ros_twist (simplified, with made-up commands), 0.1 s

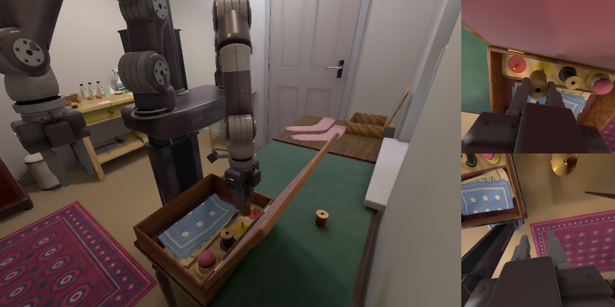R 132 -444 1052, -1 0 -100, 0 -100 0, 34. L 347 -154 869, 1 1 -100, 0 -100 -1, 33. Base. Camera 611 -526 1269, -56 69 -47, 80 60 -6

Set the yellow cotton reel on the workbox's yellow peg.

right_twist: {linear: {x: 0.000, y: 0.000, z: 0.000}, angular: {x: 0.00, y: 0.00, z: 0.00}}
right_gripper: {position: 0.034}
left_twist: {linear: {x: 0.001, y: -0.043, z: -0.016}, angular: {x: 0.00, y: 0.00, z: 0.00}}
left_gripper: {position: 0.023}
cmd_vel: {linear: {x: 0.000, y: 0.000}, angular: {z: 0.00}}
